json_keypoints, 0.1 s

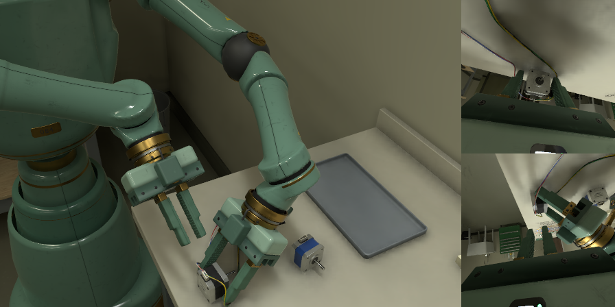R 603 142 107, 75 13 -65, -17 99 0, 17. L 637 171 19, 11 -62 -78, 99 17 0, 57. Camera 1064 -27 661, -69 35 -63, 45 90 1
{"right": {"points": [512.9, 127.1, 185.2, 606.0, 124.1, 107.3, 599.8, 160.4, 107.2]}, "left": {"points": [624.5, 244.8, 113.0, 675.2, 177.2, 19.4, 599.3, 164.4, 19.2]}}

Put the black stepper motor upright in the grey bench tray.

{"right": {"points": [525.6, 128.1, 180.6, 619.1, 125.1, 103.2, 612.9, 161.4, 103.0]}, "left": {"points": [622.7, 253.3, 101.9, 675.8, 174.2, 19.4, 600.0, 161.3, 18.8]}}
